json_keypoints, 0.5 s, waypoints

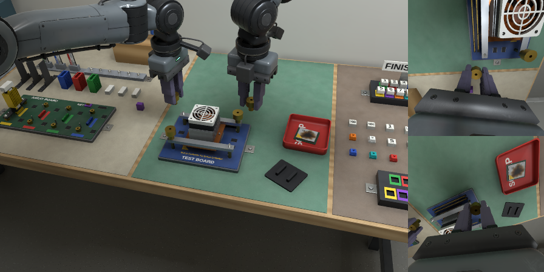R 330 -95 101, 0 0 -100, -24 -97 0, 23. L 343 99 80, 0 0 -100, -97 23 0, 23. Base. Camera -335 -205 608, 70 24 -67, 28 -96 -6
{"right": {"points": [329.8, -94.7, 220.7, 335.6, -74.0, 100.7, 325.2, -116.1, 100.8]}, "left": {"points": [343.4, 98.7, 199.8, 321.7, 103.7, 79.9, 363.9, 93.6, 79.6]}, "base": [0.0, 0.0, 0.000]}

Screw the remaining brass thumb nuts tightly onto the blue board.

{"right": {"points": [247.9, -72.4, 215.9, 240.8, -65.8, 95.9, 255.9, -78.9, 95.9]}, "left": {"points": [322.6, 73.4, 207.1, 316.2, 65.7, 87.1, 329.5, 81.2, 87.1]}}
